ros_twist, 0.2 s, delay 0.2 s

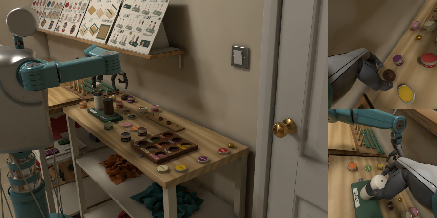R 464 109 167, -11 10 -99, 73 68 -1, 30, tips 15 15 124, 15 76 125, 6 44 65. L 664 240 85, -6 -14 -99, -90 43 0, 35, tips 14 -13 124, 15 -81 126, 6 -44 74. Base. Camera -211 -1596 656, 51 79 -34, 83 -55 -4

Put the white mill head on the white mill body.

right_twist: {linear: {x: 0.000, y: 0.001, z: -0.068}, angular: {x: 0.00, y: 0.00, z: 0.00}}
right_gripper: {position: 0.015}
right_thumb: {thumb_x: 0.000, thumb_y: 0.000, thumb_z: 0.000}
right_index: {index_x: 0.000, index_y: 0.000, index_z: 0.000}
right_middle: {middle_x: 0.000, middle_y: 0.000, middle_z: 0.000}
left_twist: {linear: {x: 0.000, y: 0.000, z: 0.000}, angular: {x: 0.00, y: 0.00, z: 0.00}}
left_gripper: {position: 0.035}
left_thumb: {thumb_x: 0.000, thumb_y: 0.000, thumb_z: 0.000}
left_index: {index_x: 0.000, index_y: 0.000, index_z: 0.000}
left_middle: {middle_x: 0.000, middle_y: 0.000, middle_z: 0.000}
cmd_vel: {linear: {x: 0.000, y: 0.000}, angular: {z: 0.00}}
